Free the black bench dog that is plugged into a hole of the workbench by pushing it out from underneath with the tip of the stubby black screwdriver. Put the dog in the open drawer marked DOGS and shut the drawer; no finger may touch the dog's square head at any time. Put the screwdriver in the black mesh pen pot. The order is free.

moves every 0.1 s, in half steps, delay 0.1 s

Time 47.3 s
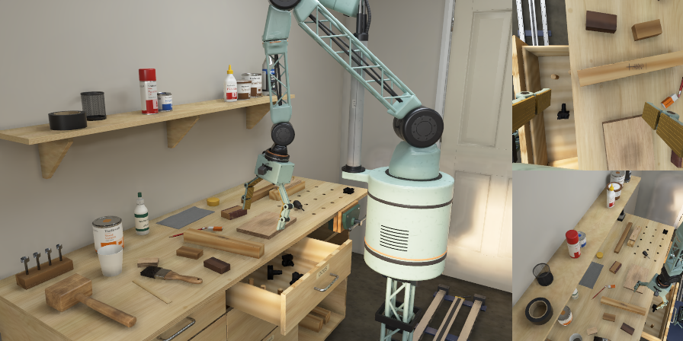C515 R504652647478598501434485573176e524451647

hold
B501500500
B505500500
B510500500
B516500500
B521500500
B526500500
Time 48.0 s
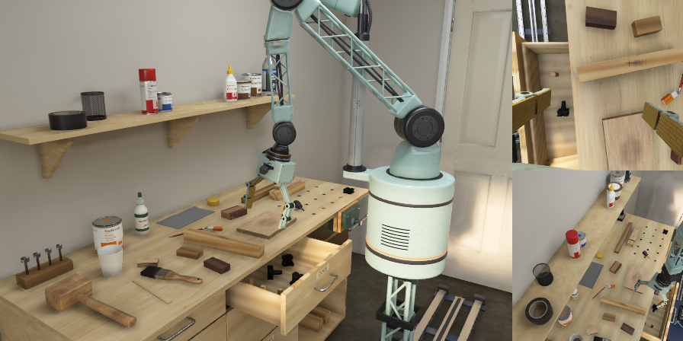C515 R507652650478598501434485573176e526451650

B531500500
B536499500
B541499500
B545500500
B549500500
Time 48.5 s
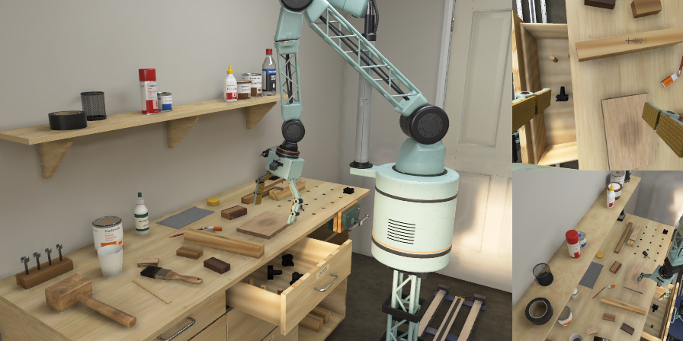C515 R517652664478598501434485573176e536451663

B552500500
B556500500
B559499500
B563499500
B566500500
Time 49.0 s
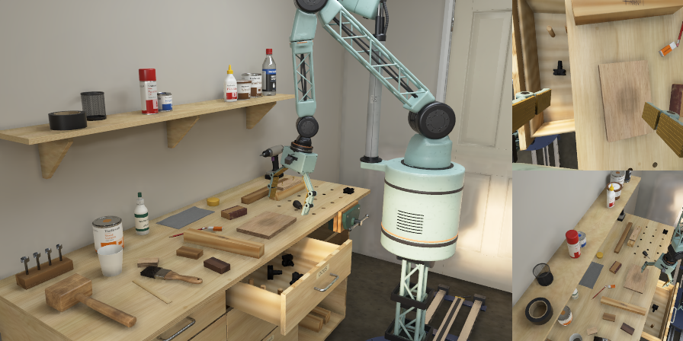C515 R535652689478598501434485573176e556451691

B568500500
B570499500
B571499500
B572500500
B573500500
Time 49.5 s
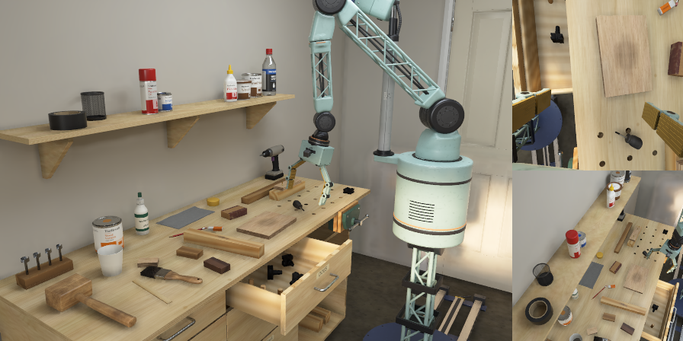C515 R554652715478598501434485573176e573451714

B574499500
B574499500
B574500500
B573500500
B572499500
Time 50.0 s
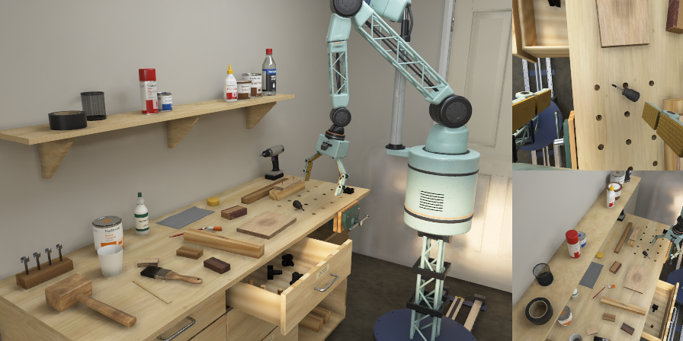C515 R576652746478598501434485573176e595451746

B571499500
B569500500
B567500500
B564499500
B562499500
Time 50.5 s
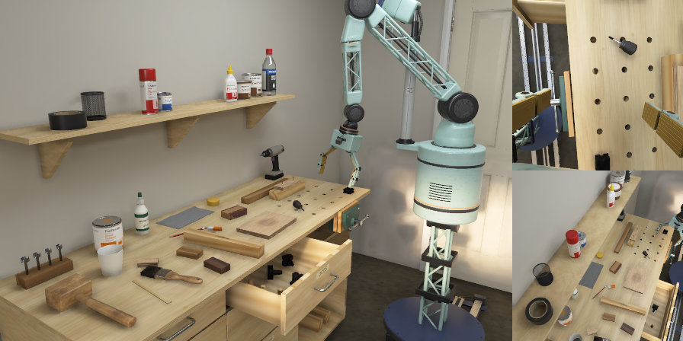C515 R599652778478598500434485573176e621451781

B558500500
B555500500
B551500500
B547500500
B543499500
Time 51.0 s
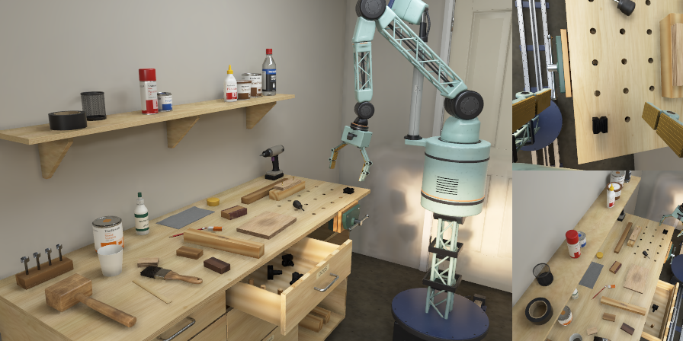C515 R615652800478598500434485573176e634451799

B539499500
B534500500
B529500500
B524500500
B519500500
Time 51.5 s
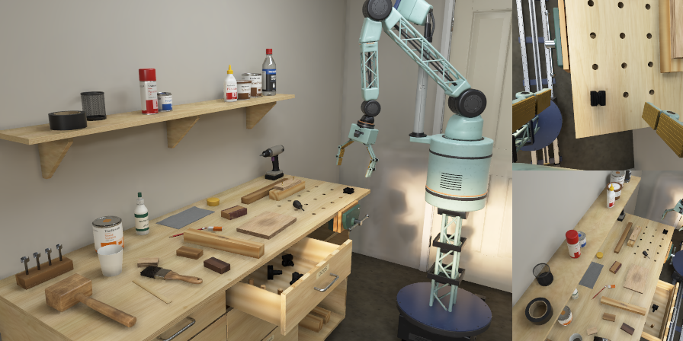C515 R626652816478598500434485573176e645451815

B513500500
B508500500
B503500501
B501500511
B500500527
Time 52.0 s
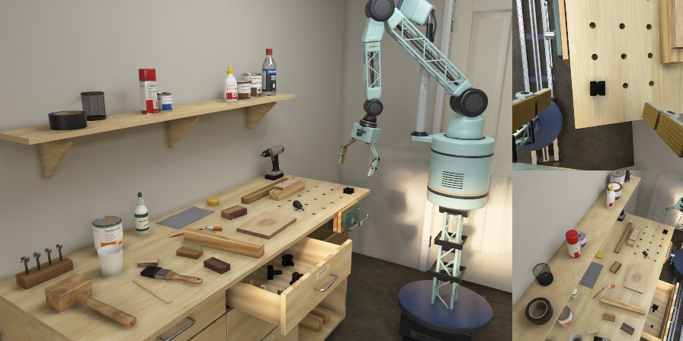C515 R630652821478598500434485573176e649451820

B500500546
B500500559
B500500566
B500500567
B500500561
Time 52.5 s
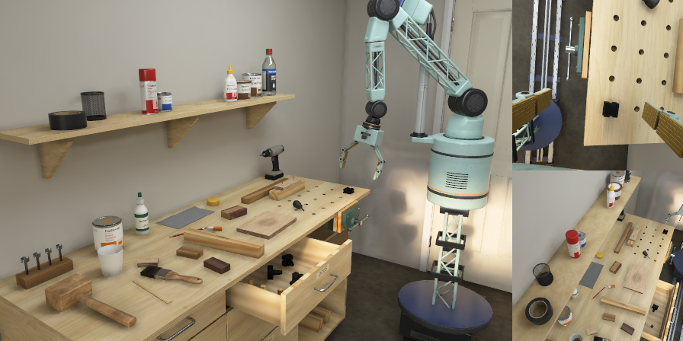C515 R630652799478598497423485561176e649451801

B500500548
B500500531
hold
hold
hold
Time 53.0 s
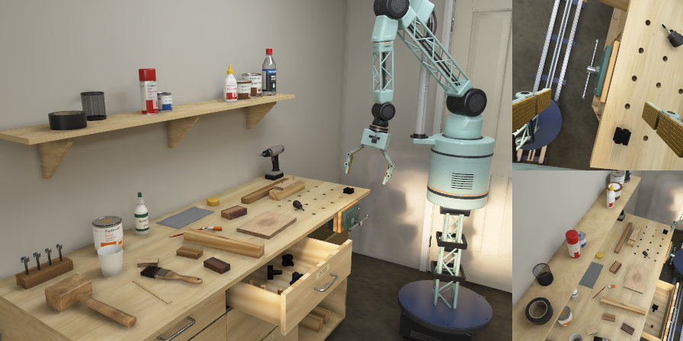C515 R633652779479598495414484549176e652451783

hold
hold
R494500487505494505460
R487500474510488508460
R482500461516482511460
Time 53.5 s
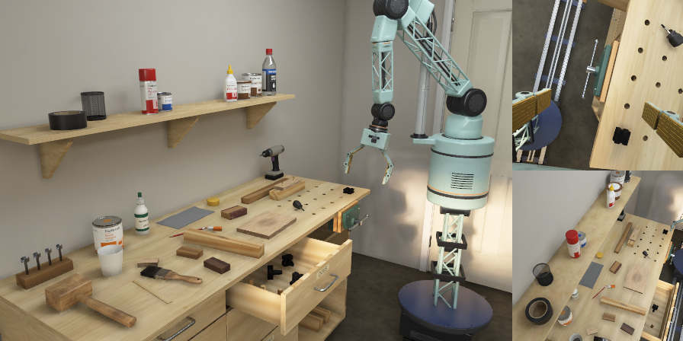C515 R633652779478597494414483548175e652451783

R479500461521478514460
R479498463525476516460
R484496466529478513460
R487496474530480511460
R490496479532480510460
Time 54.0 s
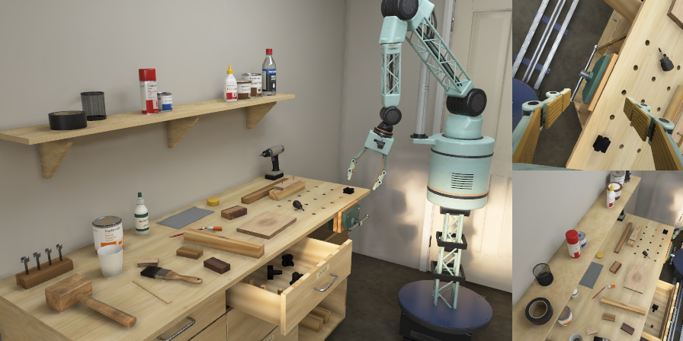C515 R627651769467594509409466524098e659454760

R489496486534482506500
R490494488535486504500
R488494490533488500500
R484498489532490496500
R475500488529492493500
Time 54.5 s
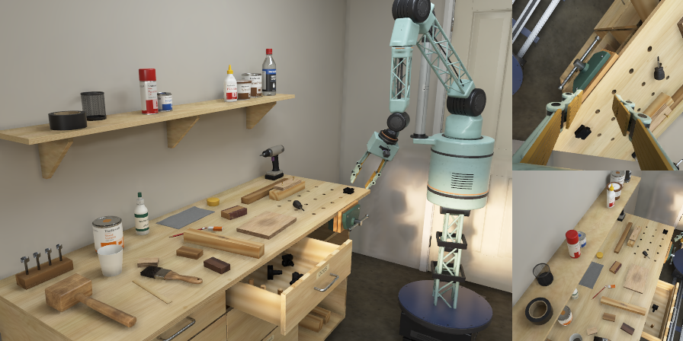C515 R625650765462588528408460502065e664458747

R469504485525496491500
R465502486517498491500
R459504487513498492500
R449504487508498490500
R434504484506498491500
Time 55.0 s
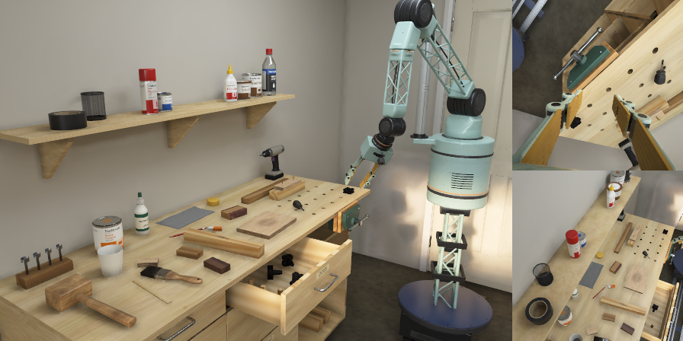C515 R616651762469584543405470490065e661465740

R414500484502498489500
R397498484500496488500
R388496486497494486500
R384492491495490487500
R387490495494488489500
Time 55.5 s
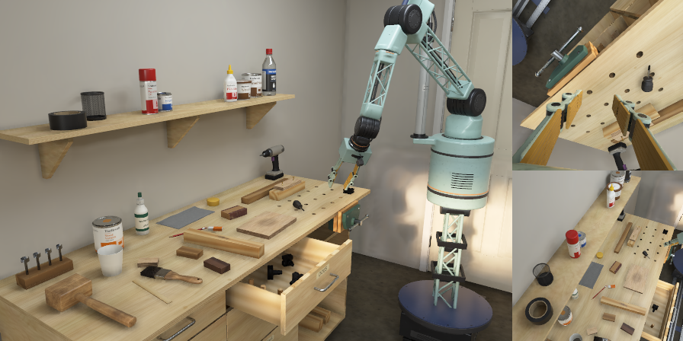C515 R594651758478587545402481488065e653469746

R392488498492486491500
R402488498492484491500
R421486501493484493500
R437490502493486495500
R449492501495488497500
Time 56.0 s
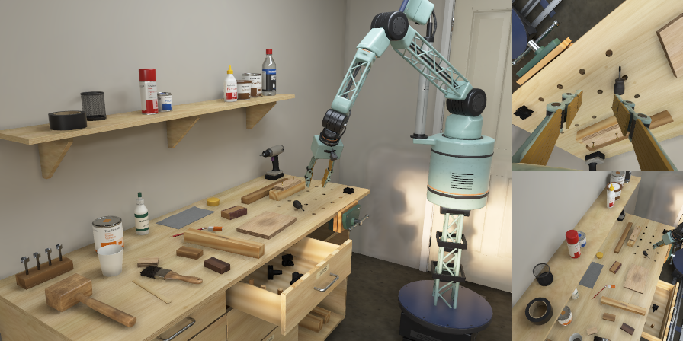C515 R569648757485591538402493479065e643475756

R453494499495486495500
R449492497493484493500
R446490496493482493500
R453492497493484493500
R467496496495488495500
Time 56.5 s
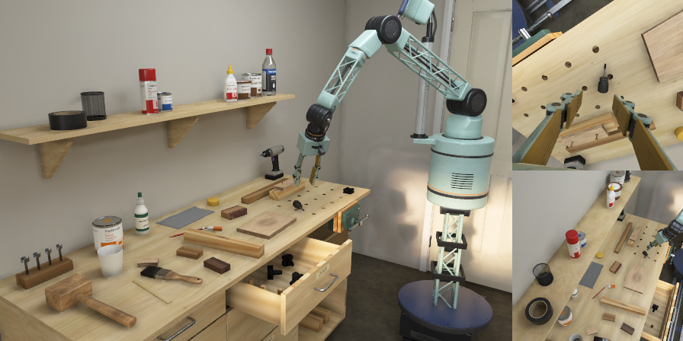C515 R555646756488594532406499467065e638478761

R483498497
R496500499498496502500
R502500500498498502500
hold
R500500500
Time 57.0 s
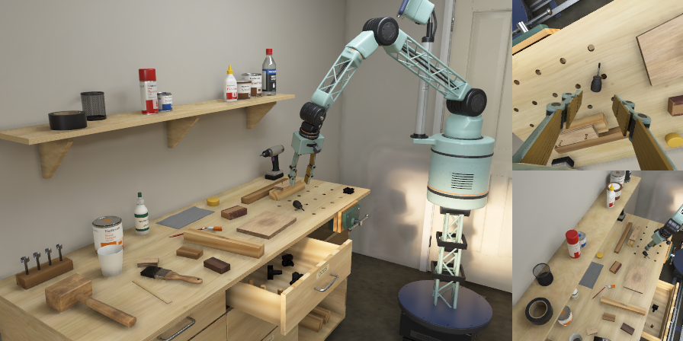C515 R551645756488595529408500461065e636480763

R498510502
R499532506
R496558513
R497574519
R498580521
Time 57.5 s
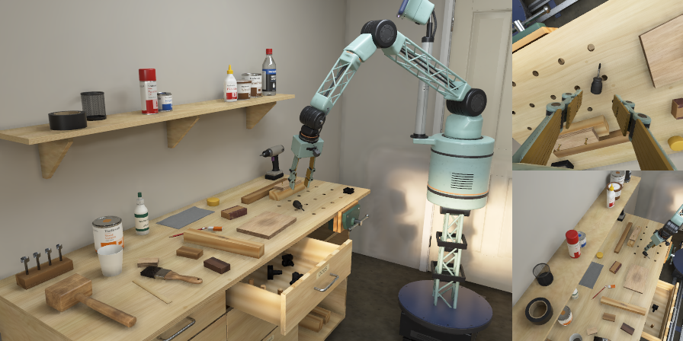C515 R550653758488595529408500461065e632486763

R495580519
R495570517
R494554513
R496540511
R496530509
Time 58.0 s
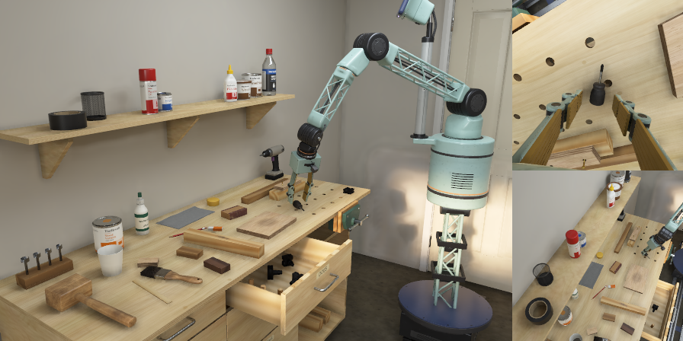C515 R550670762489595529408501461065e627496764

R498522509
R499510504
hold
hold
R500500500500500500460
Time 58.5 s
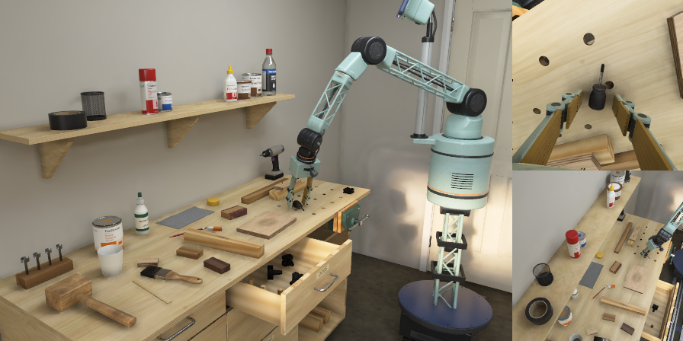C515 R549675763488595528408500461065e625500764

R500500500500500500460
R500500500500500500460
R498500500500500500460
R498500500500500500460
R500500500500500500490
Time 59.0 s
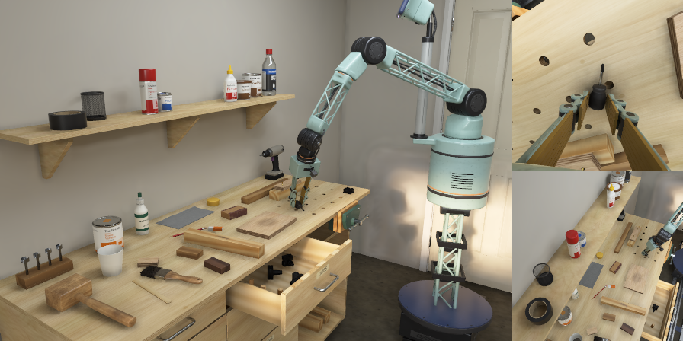C515 R549675763488595528408500461035e625500764

R500500500500500500490
R500500500500500500490
R500500500
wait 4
R500474498
R502446498
R509420496
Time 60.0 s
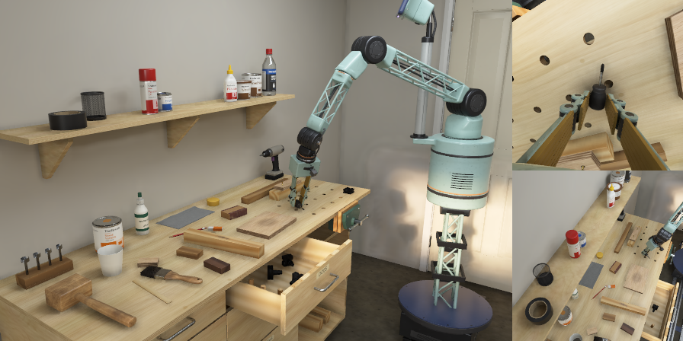C515 R549670763487595528408499461034e627496765

R518420497501496496500
R535430500504490491500
R553446500508486486500
R578470504511480484500
R594488505512474479500
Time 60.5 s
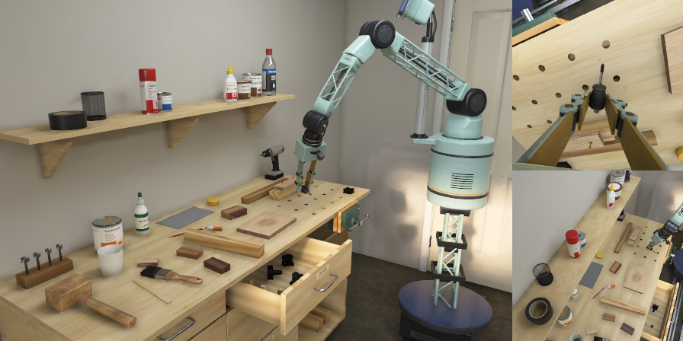C515 R557654763490595530412505454034e634483766

R605498505514472477500
R607500509513472473500
R609500508515470473500
R611500508513470473500
R611502508513470473500
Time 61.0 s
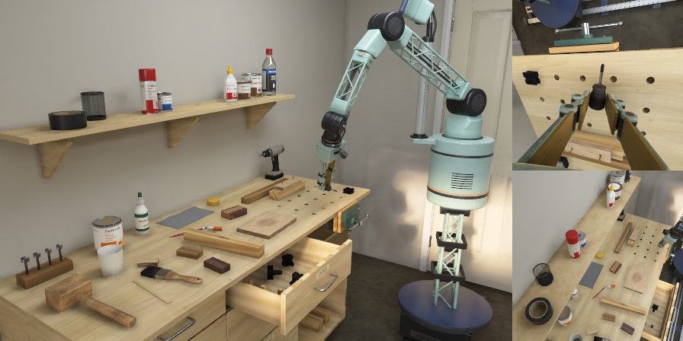C515 R584653765498592539430526434034e641475760

R610504510515472473500
R608506514515472473500
R607506519515472473500
R606510521516472475500
R604514523516472475500
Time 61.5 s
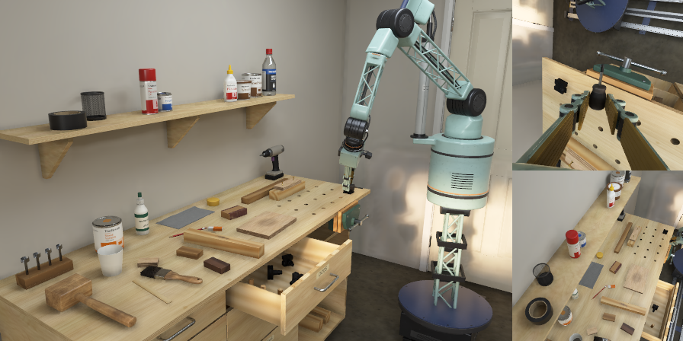C515 R615655769505586551460548422034e649472748

R602520524516472475500
R598524526516470475500
R593532528518470476500
R589540528518472478500
R575546529519474482500
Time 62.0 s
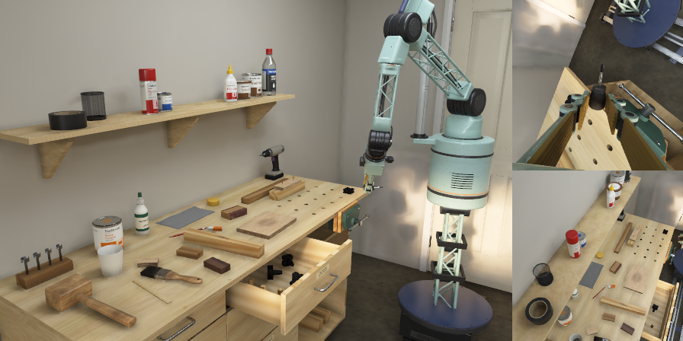C515 R638660775505578562489562423034e652477738

R564548527517476485500
R546542520514480487500
R534536516510482490500
R527534513507486493500
R523536514507486493500
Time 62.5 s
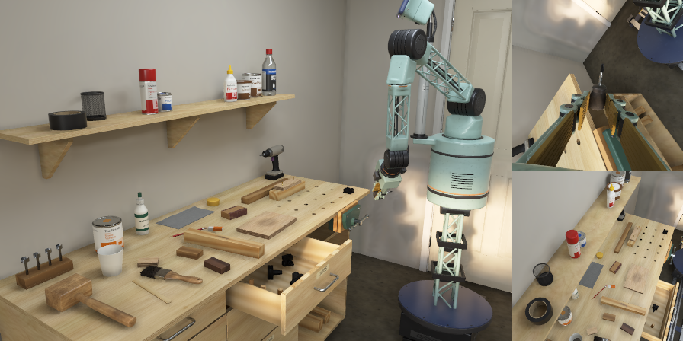C515 R651671780500569573512572432034e653494722

R523546516509482492500
R526558522512476490500
R527570527514470489500
R524574530516468487500
R518572529516466485500
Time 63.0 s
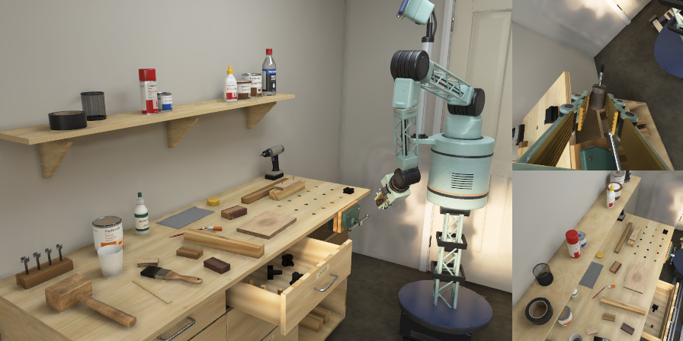C515 R658688787489560579534577446034e654521707

R511568528514466485500
R507562527514466485500
R505556528513468483500
R503548526513468481500
R500544524513468481500
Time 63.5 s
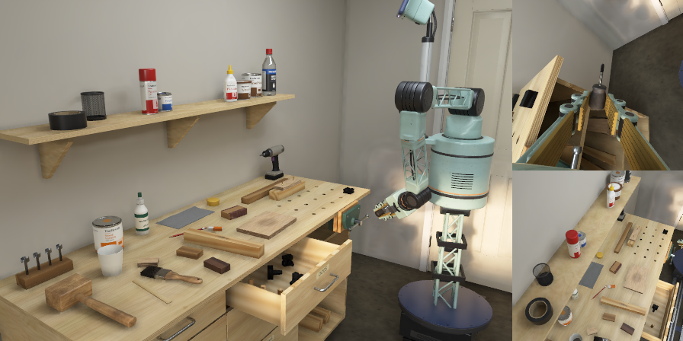C515 R660703794475552582556577468034e656544698

R498538523513468483500
R495534519515468483500
R493530518515468481500
R493528516517468481500
R492524514517468481500
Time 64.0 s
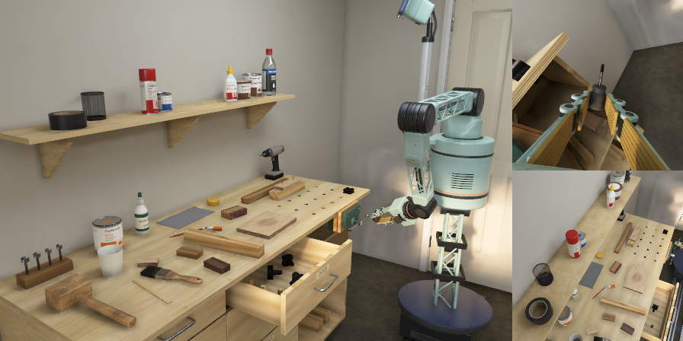C515 R659712799461547579573568496034e659564694

R492520512517470481500
R491518508517470481500
R491516508517470481500
R490510502519470482500
R490508500519472482500
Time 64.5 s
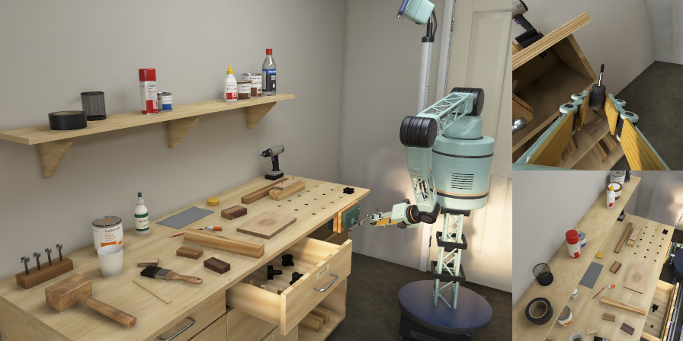C515 R656717802448543574581552527034e662578693

R491504496521472482500
R491504498521472482500
R491504496521470484500
R491504496521470484500
R491504496521470484500
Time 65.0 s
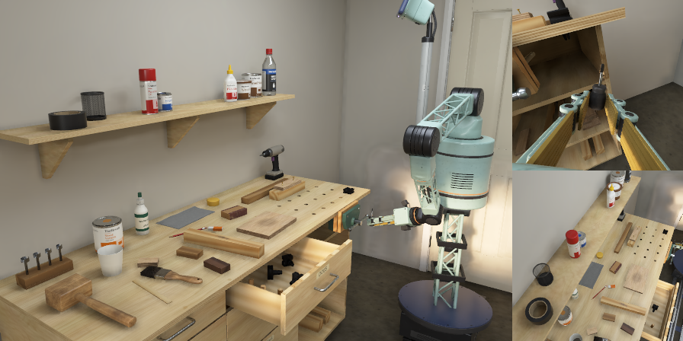C515 R654718801437539567578530555034e665587692

R489504496519472482500
R487504496521472484500
R480504504522474486500
R455502523523476494500
R431498543522480500500
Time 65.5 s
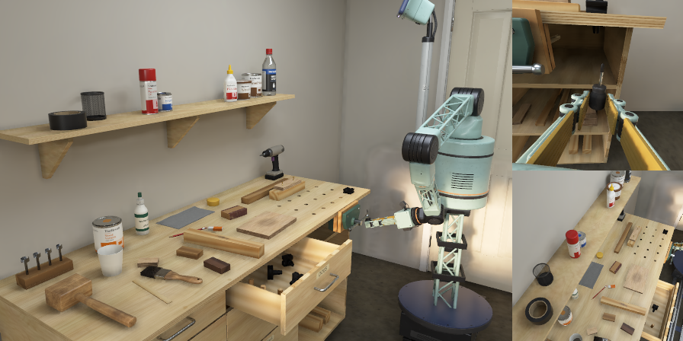C515 R648719802427536557563504578034e661597697

R417496556520488509500
R419494558515494516500
R430494552512496518500
R445492541507496515500
R464480527504496511500
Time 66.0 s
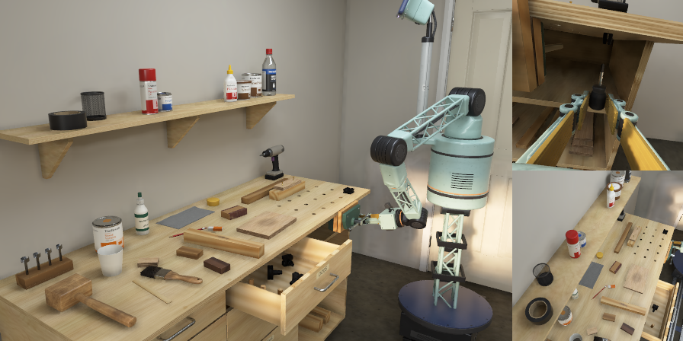C515 R630718814422523558560499580034e642603720

R479470516503498507500
R491476508
hold
hold
hold
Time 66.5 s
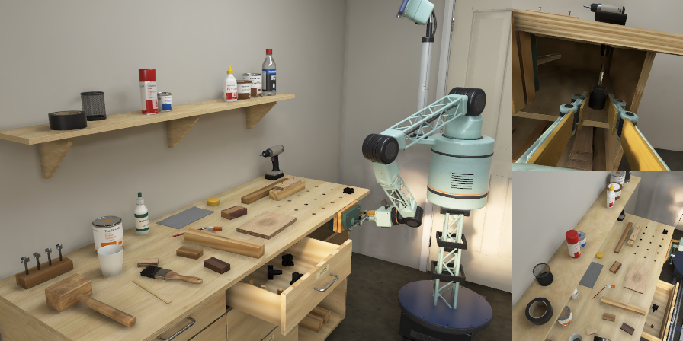C515 R626714817420519558559500581034e635603728

R502492500
R502484498
R502482498
R502486500
R500488502
